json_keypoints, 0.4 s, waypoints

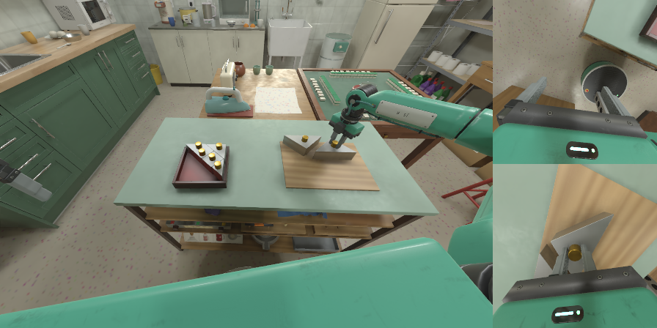R 593 -473 72, 0 1 -100, -94 -35 -1, 25. L 369 445 249, 0 0 -100, 0 -100 0, 110. Base. Camera 130 -12 554, 64 -10 -76, -15 -99 0
{"right": {"points": [592.7, -473.8, 192.1, 614.4, -465.1, 72.2, 572.0, -480.7, 71.9]}, "left": {"points": [369.4, 444.8, 369.5, 369.2, 380.0, 249.4, 369.1, 510.0, 249.6]}, "base": [0.0, 0.0, 0.000]}

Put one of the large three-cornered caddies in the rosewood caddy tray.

{"right": {"points": [592.5, -474.1, 223.4, 602.5, -469.7, 103.4, 583.5, -476.7, 103.3]}, "left": {"points": [369.4, 444.6, 369.6, 369.2, 379.8, 249.5, 369.1, 509.8, 249.7]}}
